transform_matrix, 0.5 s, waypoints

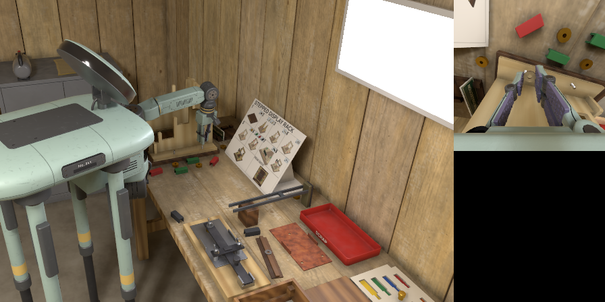R 786 245 98, 0 13 -99, -100 4 0, 21. Base. Camera -455 -1123 1051, 63 61 -48, 71 -70 4
matrix: -0.040 -0.999 0.003 0.786 -0.991 0.040 0.131 0.245 -0.131 0.002 -0.991 0.098; gripper: 0.021
base: 0.000 0.000 0.000

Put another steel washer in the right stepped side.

matrix: -0.117 -0.993 0.018 0.797 -0.983 0.119 0.138 0.264 -0.139 -0.002 -0.990 0.092; gripper: 0.014
